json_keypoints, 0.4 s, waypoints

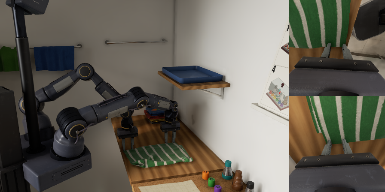R 674 -269 20, 0 0 -100, -84 55 0, 35. L 439 -148 19, 0 0 -100, -87 49 0, 37. Base. Camera -507 -1202 729, 69 67 -27, 69 -72 -1
{"right": {"points": [674.0, -269.0, 140.0, 696.7, -284.1, 19.9, 650.3, -253.7, 20.1]}, "left": {"points": [438.5, -148.2, 139.4, 413.8, -133.9, 19.4, 463.7, -161.6, 19.4]}, "base": [0.0, 0.0, 0.000]}

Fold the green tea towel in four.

{"right": {"points": [674.2, -268.6, 135.6, 697.0, -283.7, 15.5, 650.5, -253.4, 15.7]}, "left": {"points": [439.3, -147.9, 135.1, 414.7, -133.6, 15.1, 464.5, -161.4, 15.1]}}
